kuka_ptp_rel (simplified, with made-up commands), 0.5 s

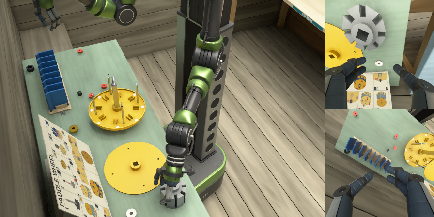R joints 15 6 128 -33 -105 -142, 446 -380 393, 1 0 -100, -34 94 0, 28, tips 0 -23 146, 12 22 147, -12 22 147. L joints 30 0 86 -7 -42 -141, 504 431 128, 28 -17 -95, 52 85 0, 60, tips 0 39 145, 12 -38 147, -12 -38 147. Torso joints 816. Base. Camera 932 955 1230, -45 -54 -71, -76 65 -1

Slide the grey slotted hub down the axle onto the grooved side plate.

R: PTP_REL {A1 0.11, A2 -0.09, A3 0.16, A4 0.08, A5 0.00, A6 -0.07}
R: GRIP(28.3)
L: PTP_REL {A1 2.10, A2 -6.89, A3 8.09, A4 -2.81, A5 -2.05, A6 4.89}
L: GRIP(60.3)
